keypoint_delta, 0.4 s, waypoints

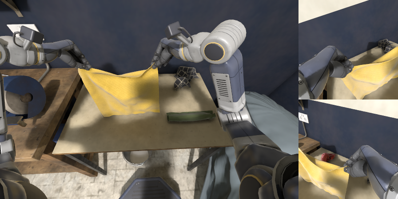R 19 258 391, -52 84 13, -16 -25 96, 0, tips 13 39 125, 20 49 125, 4 49 126, -13 47 121, -28 49 109. L -230 258 375, 42 88 21, -5 26 -97, 0, tips 14 -43 124, 23 -47 125, 4 -48 126, -13 -47 122, -28 -49 109. Base. Head -3 50. Camera 1402, 0 77 64, 100 0 0

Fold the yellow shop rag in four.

R501493500499500501499500501t504524490i500487495m500493496r500500500l500500500 L500494500500499502500498502t503481492i497510496m501507496r500500500l500500500 B500500500
